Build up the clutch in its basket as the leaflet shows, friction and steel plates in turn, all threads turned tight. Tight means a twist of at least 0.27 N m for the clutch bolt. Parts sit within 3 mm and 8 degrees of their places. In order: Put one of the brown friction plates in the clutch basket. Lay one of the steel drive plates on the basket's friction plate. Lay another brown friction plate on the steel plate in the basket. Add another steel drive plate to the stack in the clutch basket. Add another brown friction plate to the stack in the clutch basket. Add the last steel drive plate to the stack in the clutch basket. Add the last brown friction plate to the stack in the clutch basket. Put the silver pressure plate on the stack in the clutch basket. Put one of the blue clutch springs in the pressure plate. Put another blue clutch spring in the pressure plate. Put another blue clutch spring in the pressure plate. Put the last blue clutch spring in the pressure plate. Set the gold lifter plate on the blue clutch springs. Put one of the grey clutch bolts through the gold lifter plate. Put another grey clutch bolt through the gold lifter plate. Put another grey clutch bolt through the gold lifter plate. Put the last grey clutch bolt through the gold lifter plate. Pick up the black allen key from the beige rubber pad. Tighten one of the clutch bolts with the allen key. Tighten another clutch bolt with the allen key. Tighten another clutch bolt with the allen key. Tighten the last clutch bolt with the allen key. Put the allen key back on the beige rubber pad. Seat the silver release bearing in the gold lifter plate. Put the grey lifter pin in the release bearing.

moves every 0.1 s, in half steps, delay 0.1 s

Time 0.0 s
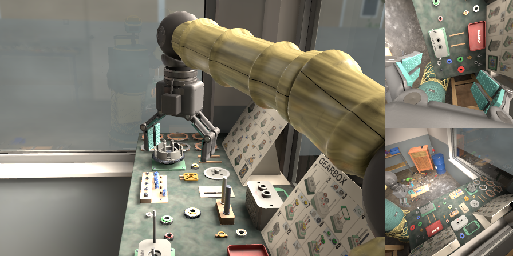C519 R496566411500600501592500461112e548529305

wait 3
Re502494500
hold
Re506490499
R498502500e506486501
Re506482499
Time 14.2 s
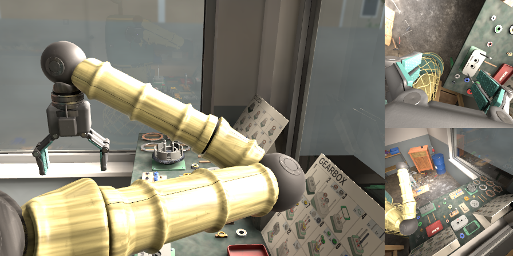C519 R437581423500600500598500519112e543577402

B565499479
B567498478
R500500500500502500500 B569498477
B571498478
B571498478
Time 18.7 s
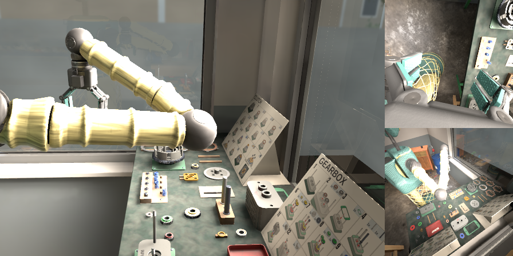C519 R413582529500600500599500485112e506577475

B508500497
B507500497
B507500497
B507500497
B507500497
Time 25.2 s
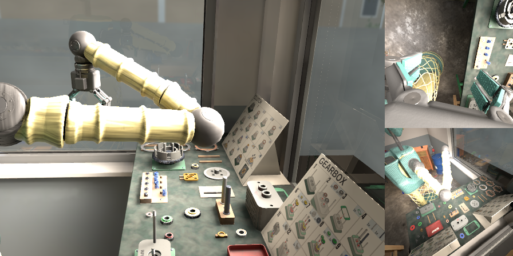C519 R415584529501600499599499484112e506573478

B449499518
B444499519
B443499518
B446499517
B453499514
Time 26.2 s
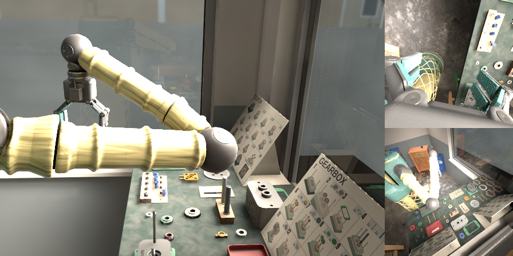C519 R421584495500600500600500493112e516578448

R492496491e509498476 B501500461
B501500449
R504502499 B501500440
B501500433
R513504503498502501500 B501500430
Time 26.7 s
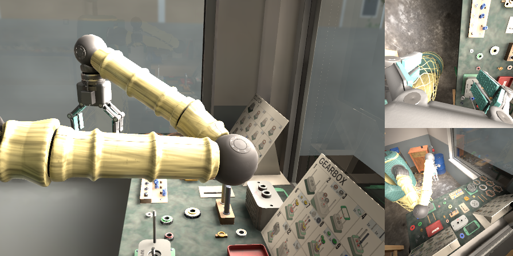C519 R437583482501600500598499478112e527577420

B500500430
B500500434
B500500441
B500500451
R487498501 B500500463
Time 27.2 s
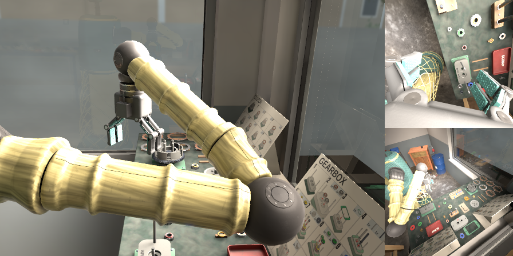C519 R467584456500600499588500453112e535577374

R489498502 B500500478
hold
R494500506e496534500 B505500503
R498502503e493536500 B514500509
R503504507500498500500e494520494 B523500514
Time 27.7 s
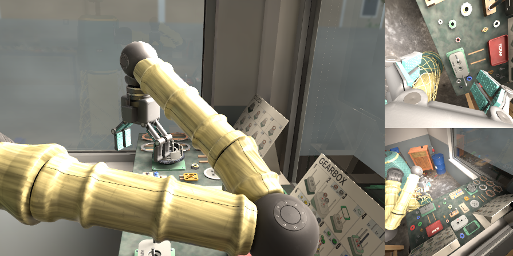C519 R471583449501600500585499447112e535578364

Re496512491 B531501519
B538501524
R502502504e502482489 B545501527
Re502480494 B552501531
B558502535
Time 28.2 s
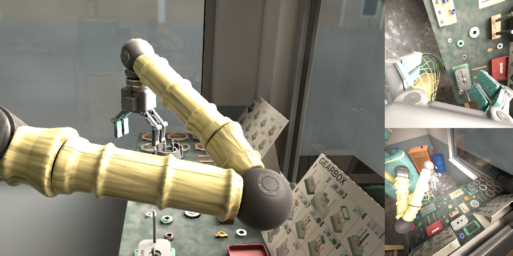C519 R466584477500600500589500455112e535579395

B562502538
R490498502 B565502538
B567503540
B569503542
B569503540
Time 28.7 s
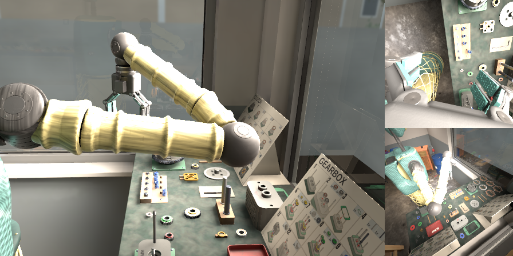C519 R447583528500600500595500469112e528577458

B568503539
B565502538
B562502536
B558502535
B553502532
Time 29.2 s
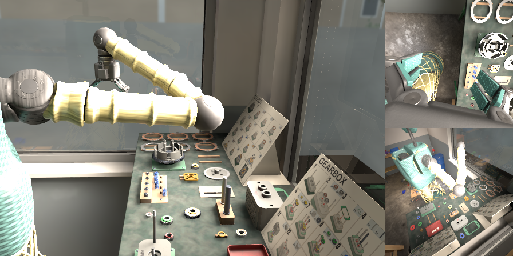C519 R420583577501600500599499483112e512576521

B546502528
B539501523
R507500496 B532501517
R507500496e495522503 B524501514
Re496520505 B515501509
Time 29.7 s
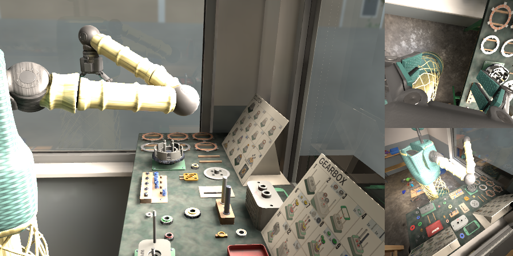C519 R399583607501600500600499494112e495578559

B507501503
B506501497
B514500488
B525500476
Re507482491 B535499465
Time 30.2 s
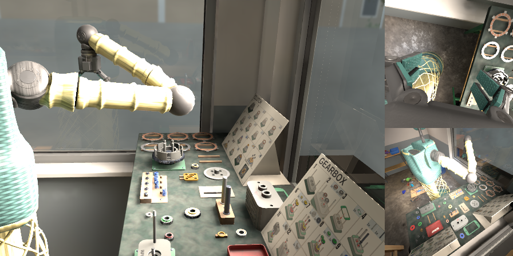C519 R396583612501600500600499493112e492580566

R498500501 B545499455
R502500496 B553498449
R500500503500502500500 B558497442
B562496440
B565496439
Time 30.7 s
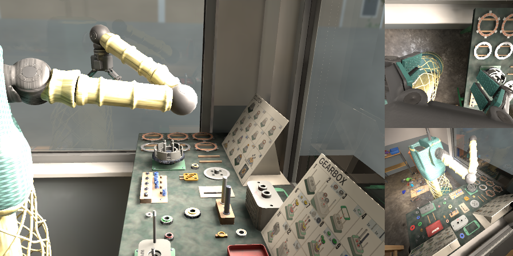C519 R408583624501600500597499476112e495578560

R500500497 B564496441
B562496443
B557497448
B550497455
R498498499 B542498462
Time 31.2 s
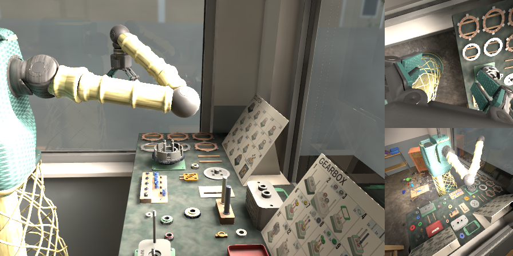C519 R426584636501600500590499455112e497579554

B532499473
B522499482
R496498500 B510499491
Re498516515 B502499495
B500499489
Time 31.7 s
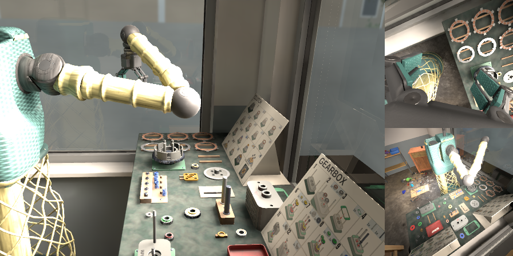C519 R435584640500600500585499447112e497578552

B500499479
Re501480487 B499499469
B499499459
R498498495 B500499450
B500499443
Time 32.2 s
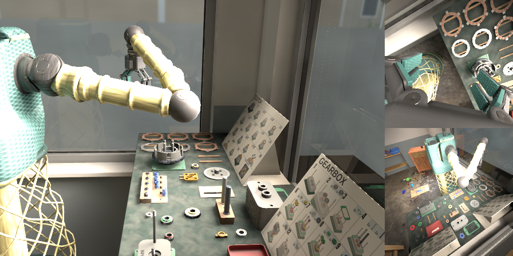C519 R442584628501600499579499439112e496578534

R500500500 B499499437
B499499431
B500499426
R498498499 B500499423
B500499422
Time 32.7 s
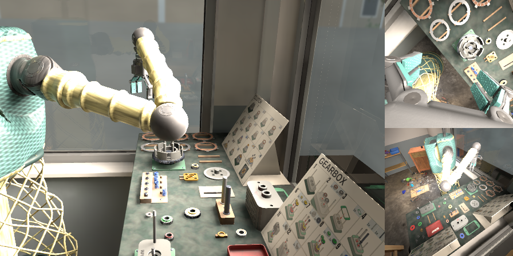C519 R456583589500600500559499419112e480578479

B500499421
B499499422
B499499424
B500499428
B500499433
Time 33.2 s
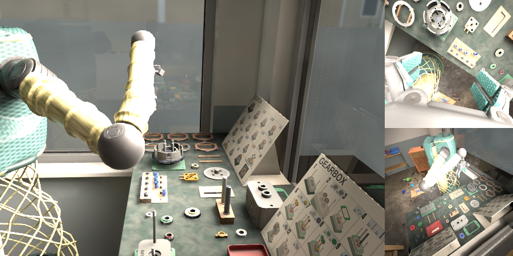C519 R460583549500600500535500406112e456578441

B499499438
B499499445
B499499453
R499500504 B499499462
B500499471
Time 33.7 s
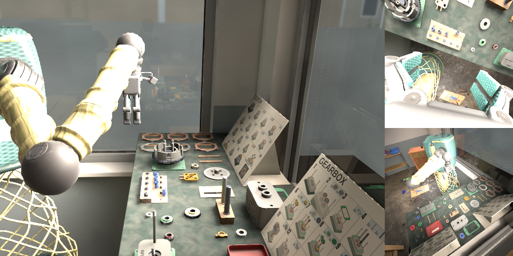C519 R454583517500600500513500401112e426579413

B500499480
B499499491
R500498504e511520511
Re512518513
hold
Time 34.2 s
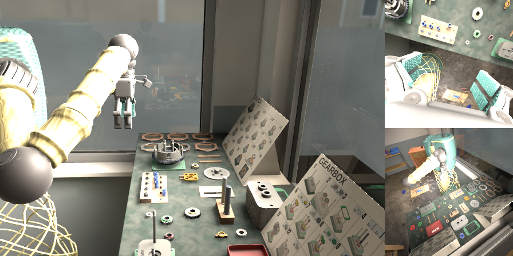C519 R451583508500600500507500400112e418581407

hold
hold
hold
hold
R500500500
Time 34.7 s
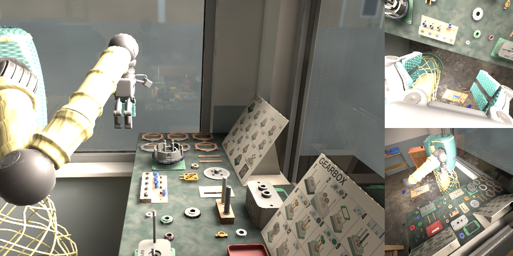C519 R451583508500600499507499400112e418580407

hold
B500500500
E489498
E465493
E433487
E401481
E376476
